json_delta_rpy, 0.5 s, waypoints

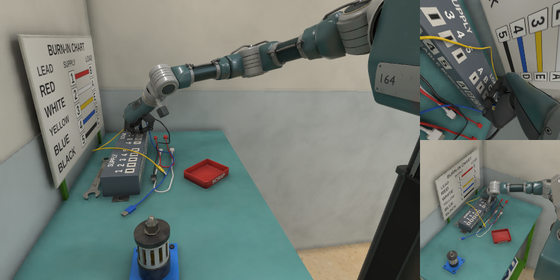R 609 -434 891, -9 -50 -86, 99 6 -13, 2, tips 19 33 107, 19 56 108, 7 46 62, -10 43 55, -22 42 50. Base. Camera 516 368 1194, -17 -91 -39, -98 17 4

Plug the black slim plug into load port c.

{"arm": {"position": {"x": 1.6, "y": -1.0, "z": 7.1}, "rotation": {"roll": -6.5, "pitch": -0.1, "yaw": 0.0}, "grip": 0.00, "thumb": {"thumb_x": -0.2, "thumb_y": 9.1, "thumb_z": -5.1}, "index": {"index_x": 2.0, "index_y": -6.9, "index_z": -3.9}, "middle": {"middle_x": 0.0, "middle_y": 0.0, "middle_z": -0.1}, "ring": {"ring_x": -0.5, "ring_y": -0.4, "ring_z": 0.4}, "little": {"little_x": 0.5, "little_y": 0.0, "little_z": 0.4}}, "base": {"forward": -0.1, "left": 0.1, "turn_left": 0.0}}
